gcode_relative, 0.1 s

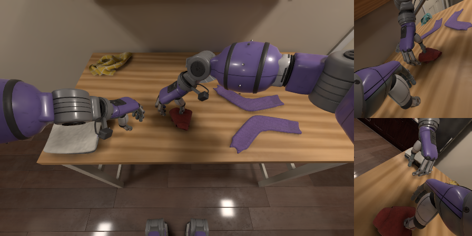R 480 18 845, 0 -8 -100, 1 100 -8, 50, tips 15 14 125, 21 79 125, 4 79 126, -13 79 121. L 420 150 862, 1 -1 -100, -82 57 -1, 32, tips 15 -23 124, 21 -70 125, 4 -70 125, -13 -70 121. Base. Head 0 57. Camera 154 0 1307, 54 0 -84, 0 -100 0

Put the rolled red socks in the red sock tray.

T1 G91 G1 X-0.4 Y2.5 Z0.6 A2.1 B0.0 C0.1 S49.8
